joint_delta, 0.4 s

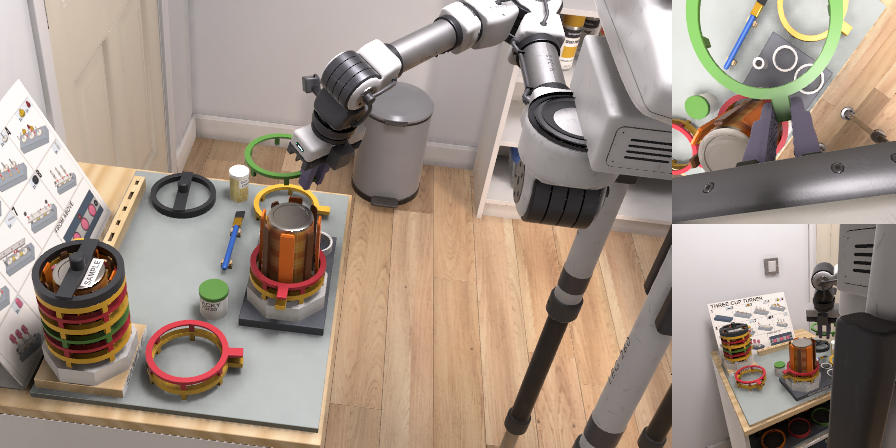R joints 91 102 -83 139 -94 86 93, 583 -154 216, 21 -21 -96, -70 -72 0, 15. Torso joints 669. Base. Camera 513 894 1005, 2 -77 -64, -99 -9 8

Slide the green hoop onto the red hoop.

R362539507482559562791485
